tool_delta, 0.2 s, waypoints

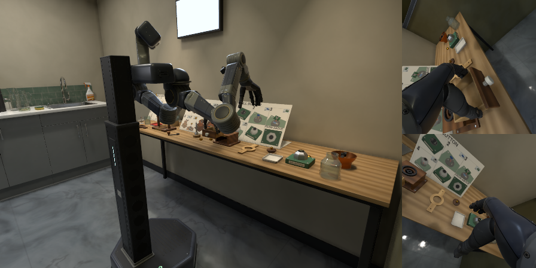R 230 155 1091, 0 100 0, 75 0 67, 96, tips 15 -12 123, 21 106 124, 4 106 125, -13 107 122, -28 104 102. L 61 351 1352, 12 98 14, -77 0 63, 84, tips 15 3 125, 24 -96 126, 6 -96 125, -10 -43 56, -22 -42 51. Base. Camera 473, -1 27 96, 100 3 0

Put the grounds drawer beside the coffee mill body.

R500500500500500500500 L506499537500500500485t501468500i499519501m499515499r500501500l500500500 B500500500
